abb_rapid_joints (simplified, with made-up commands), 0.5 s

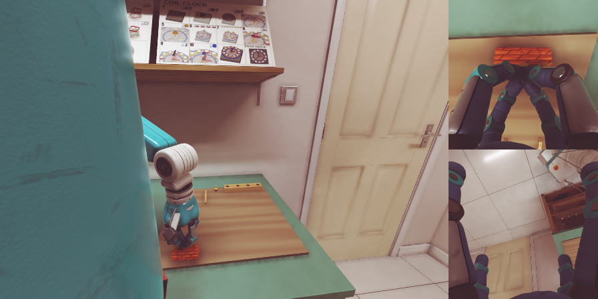R joints 15 146 8 98 -30 102 106, 273 -390 1393, 0 0 -100, 0 100 0, 126, tips 0 -73 123, 72 0 123, 0 72 123, -72 0 123. L joints -4 85 -43 137 49 -65 76, 189 392 859, 0 0 -100, -95 -32 0, 3, tips 0 8 121, 8 0 121, 0 -8 121, -8 0 121. Torso joints 543. Base. Head 60 16. Camera 123 80 1185, 49 83 -27, 86 -51 0
T_ROB_R: MoveAbsJ [15.4,146.3,7.8,98.2,-30.0,101.6,105.8], v10, fine, tool0;
T_ROB_R: g_MoveTo 126.1;
T_ROB_R: Set_thumb [0.0,-72.6,123.2];
T_ROB_R: Set_index [72.4,0.0,123.3];
T_ROB_R: Set_middle [0.0,72.4,123.3];
T_ROB_R: Set_ring [-72.4,0.0,123.3];
T_ROB_L: MoveAbsJ [-3.6,84.8,-42.5,137.0,49.4,-64.7,75.7], v10, fine, tool0;
T_ROB_L: g_MoveTo 2.9;
T_ROB_L: Set_thumb [0.0,8.0,121.4];
T_ROB_L: Set_index [8.2,0.0,121.0];
T_ROB_L: Set_middle [0.0,-8.3,121.3];
T_ROB_L: Set_ring [-8.0,0.0,121.3];
Set_torso [543.4];
Set_base [0.0,0.0,0.0];
Set_head [59.5,15.9];

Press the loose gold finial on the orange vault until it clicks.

T_ROB_R: Set_ring [-72.3,0.0,123.3];
T_ROB_L: MoveAbsJ [-3.4,89.2,-39.6,138.8,54.5,-63.7,78.0], v50, fine, tool0;
T_ROB_L: g_MoveTo 18.2;
T_ROB_L: Set_thumb [0.0,16.3,122.4];
T_ROB_L: Set_index [15.8,0.0,122.0];
T_ROB_L: Set_middle [0.0,-16.3,122.3];
T_ROB_L: Set_ring [-16.0,0.0,122.2];
Set_head [59.4,16.0];
